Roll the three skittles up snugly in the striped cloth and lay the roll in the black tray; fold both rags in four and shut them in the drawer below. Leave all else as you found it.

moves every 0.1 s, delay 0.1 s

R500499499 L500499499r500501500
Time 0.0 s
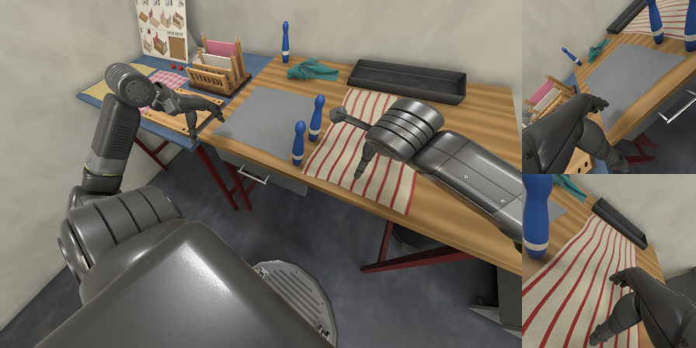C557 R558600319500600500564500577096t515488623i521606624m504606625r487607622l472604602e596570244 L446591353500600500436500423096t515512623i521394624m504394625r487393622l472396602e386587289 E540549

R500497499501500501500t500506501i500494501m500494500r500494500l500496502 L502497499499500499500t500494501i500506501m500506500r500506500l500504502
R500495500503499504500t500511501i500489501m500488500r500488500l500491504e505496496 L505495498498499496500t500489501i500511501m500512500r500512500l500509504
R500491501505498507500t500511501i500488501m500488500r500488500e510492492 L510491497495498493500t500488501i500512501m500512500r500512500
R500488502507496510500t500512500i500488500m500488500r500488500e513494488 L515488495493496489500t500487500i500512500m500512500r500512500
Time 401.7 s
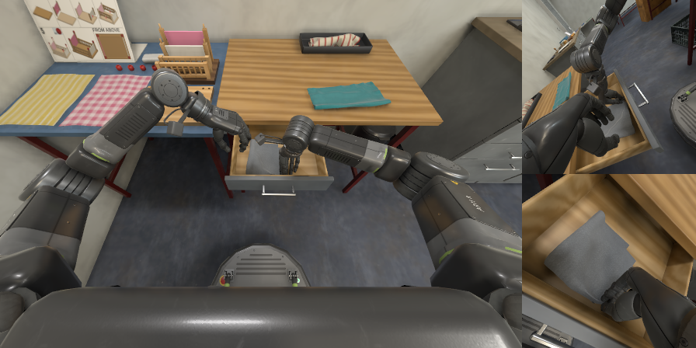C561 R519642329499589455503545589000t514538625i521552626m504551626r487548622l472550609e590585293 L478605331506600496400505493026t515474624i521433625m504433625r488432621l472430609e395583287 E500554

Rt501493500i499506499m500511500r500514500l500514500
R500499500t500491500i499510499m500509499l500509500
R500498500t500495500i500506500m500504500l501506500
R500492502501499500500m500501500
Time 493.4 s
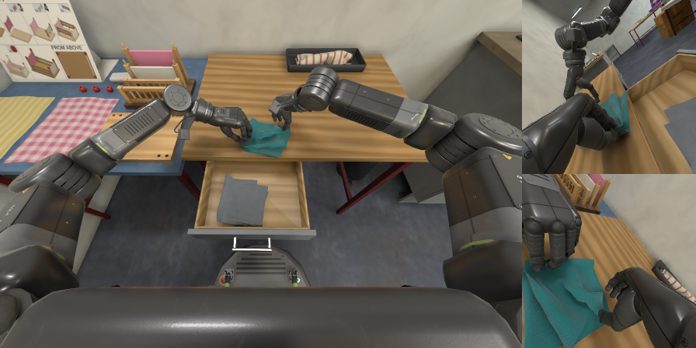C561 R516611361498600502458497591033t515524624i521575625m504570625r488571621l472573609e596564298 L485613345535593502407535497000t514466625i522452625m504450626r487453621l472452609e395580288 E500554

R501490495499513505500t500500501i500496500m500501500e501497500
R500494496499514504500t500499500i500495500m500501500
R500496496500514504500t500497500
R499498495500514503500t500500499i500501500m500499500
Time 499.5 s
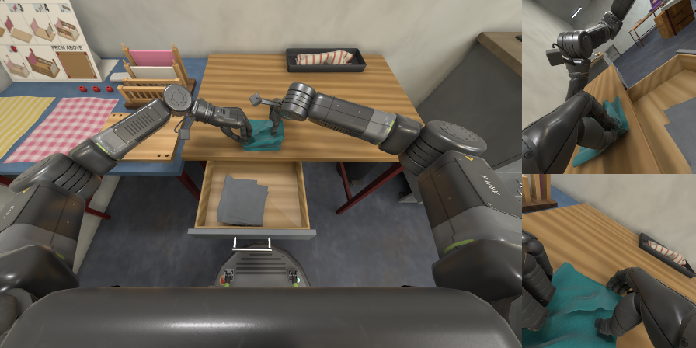C561 R509617366483598505501496600062t515509624i521585625m504586625r488586621l472588609e587571301 L485613345535593502407535497000t514466625i522452625m504450626r487453621l472452609e395580288 E500554

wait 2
Rt501502501
hold
Rt501504500i500497500m500497500r500497500l500497500
R501497499t501509499i500491500m500492500r500491500l500492500
R501494499t500510499i500488500m500488500r500488500l500489500
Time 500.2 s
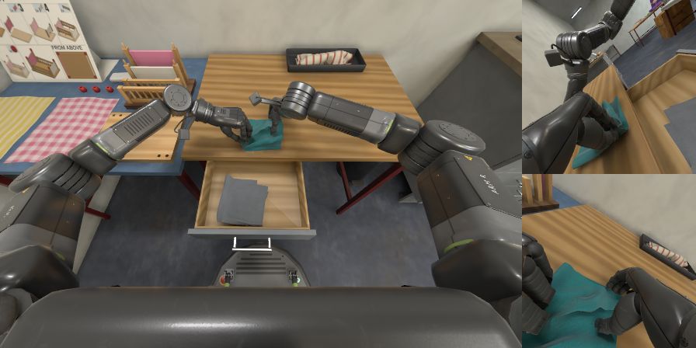C561 R509617367483598505500495600061t515509625i521585625m504585625r488585621l472587609e587571301 L485613345535593502407535497000t514466625i522452625m504450626r487453621l472452609e395580288 E500554

R501492499t500501500i500499500m500499500r500494500l500495500
R501491498t500505500i500497500m500499500r500495500l500495500
R501493497t501511498i500494499m500497499r500496500l500495500
R501495497t501516498i499491499
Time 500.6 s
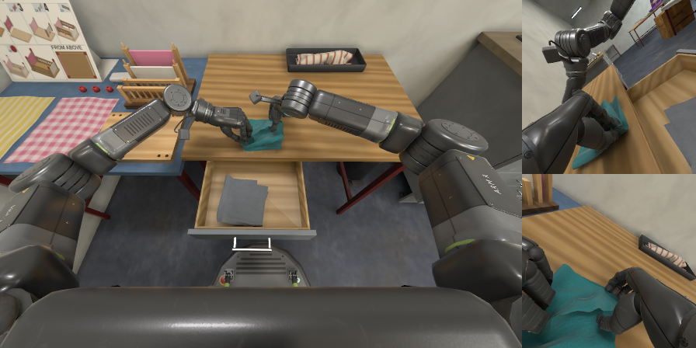C561 R509615367483598505500495600048t515516624i521578625m504579625r488575621l472578609e587570301 L485613345535593502407535497000t514466625i522452625m504450626r487453621l472452609e395580288 E500554

R502497496499499500500t500500501i500498500m500497500r500500501l500500499
R503498496t499498501i500500501m500500501r500497500l500498500
R504498495499500500500t500502500i500497500m500498500r500496500l500496500
R503499494t500497500i500501500m500499500r500501500l500501500
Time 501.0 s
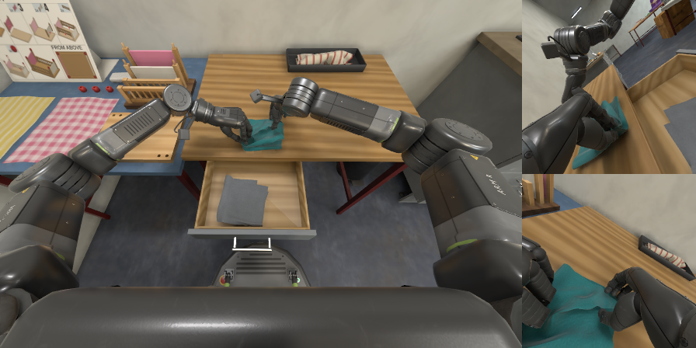C561 R510614365483598504500496600034t515524624i521571625m504574625r488572622l473574609e588569300 L485613345535593502407535497000t514466625i522452625m504450626r487453621l472452609e395580288 E500554

R502501495
R501504497499500500500l500504500
R501507499
R500508499e500501500
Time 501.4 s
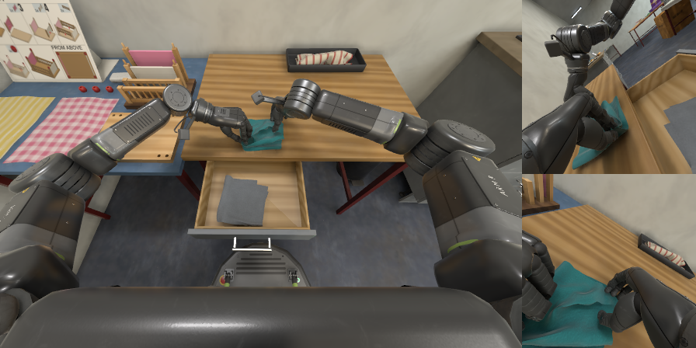C561 R510615364483598503500497600036t515522624i521572625m504573625r488573622l473575609e589570300 L485613345535593502407535497000t514466625i522452625m504450626r487453621l472452609e395580288 E500554

R500507499
R500504499
Rm500500501
hold
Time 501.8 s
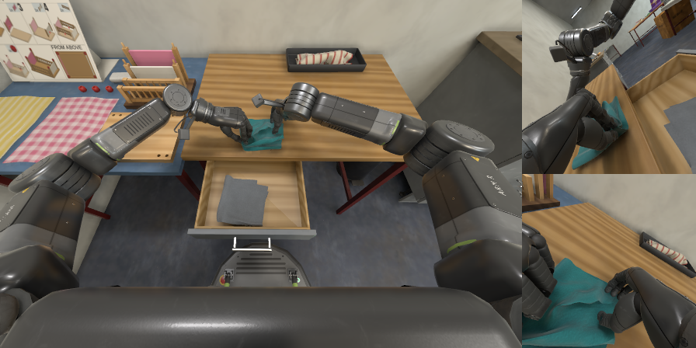C561 R510617364483598503500497600037t515521624i521572625m504573624r488573622l473576609e589570300 L485613345535593502407535497000t514466625i522452625m504450626r487453621l472452609e395580288 E500554

hold
R500503498t500493500i500506500m500507501r500506500l500506500
R500503496t500486500i500512500m500515501r500512500l500511500
R500503495t500484500i500512500m499518501r500512500l501508500
R501502495t500485500m499517501
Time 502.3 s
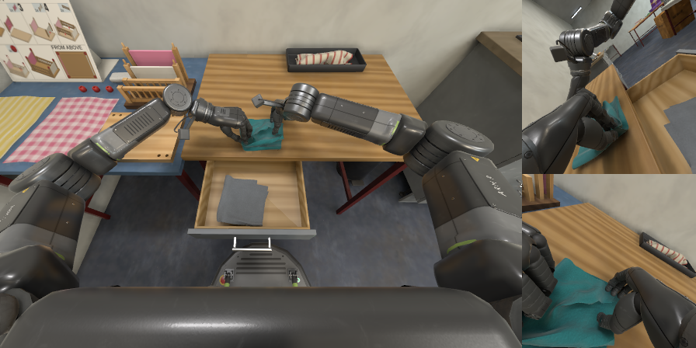C561 R510617364483598503500497600046t515516624i521578625m504576625r488579622l473582609e589570300 L485613345535593502407535497000t514466625i522452625m504450626r487453621l472452609e395580288 E500554

R501502496t500489499m499513500l500502500
R501502496m500508500
R501502495t499499500i500499500r500498500l499500500
R501502495t499508501i500496500m500497500r500496500l500497500
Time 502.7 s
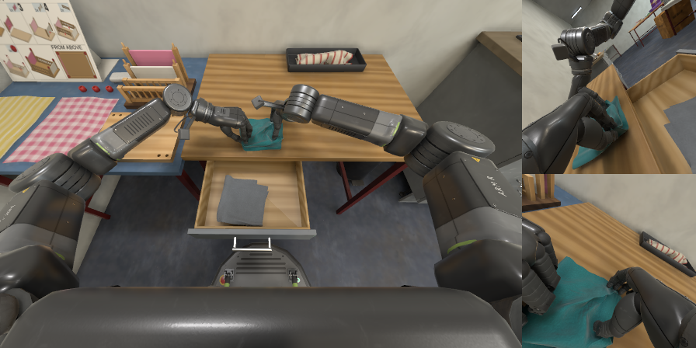C561 R510617363483599503500497600070t516504624i521585625m504592625r488586622l473587609e589570300 L485613345535593502407535497000t514466625i522452625m504450626r487453621l472452609e395580288 E500554

R501502495t500515500i500493500m500494500
R501502495t500517499i500493500m500492500
Ri500494500m500494500r500498500l500498500
Ri500495500m500493500r500495500l499495500
